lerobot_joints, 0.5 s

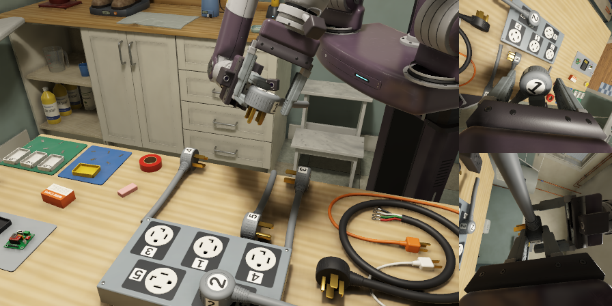R joints -21 57 11 92 -64 -90 83, 464 186 291, 5 99 15, -43 -11 89, 30. L joints 0 -1 26 112 -21 18 -93, 465 214 296, 43 11 -89, 85 -39 36, 78. Torso joints 781. Camera 716 772 578, -27 -80 -54, -95 32 0
{"right_j1.pos": -21.5, "right_j2.pos": 56.8, "right_j3.pos": 10.7, "right_j4.pos": 91.9, "right_j5.pos": -64.5, "right_j6.pos": -89.8, "right_j7.pos": 83.4, "right_grip.pos": 32, "left_j1.pos": 0.0, "left_j2.pos": -0.8, "left_j3.pos": 25.8, "left_j4.pos": 112.2, "left_j5.pos": -21.2, "left_j6.pos": 17.9, "left_j7.pos": -92.9, "left_grip.pos": 83, "t1.pos": 781.1}

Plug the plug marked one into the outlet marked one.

{"right_j1.pos": -21.5, "right_j2.pos": 56.8, "right_j3.pos": 10.7, "right_j4.pos": 91.9, "right_j5.pos": -64.4, "right_j6.pos": -89.9, "right_j7.pos": 83.5, "right_grip.pos": 0, "left_j1.pos": -0.2, "left_j2.pos": -0.9, "left_j3.pos": 26.1, "left_j4.pos": 112.0, "left_j5.pos": -22.2, "left_j6.pos": 18.0, "left_j7.pos": -91.9, "left_grip.pos": 50, "t1.pos": 781.2}
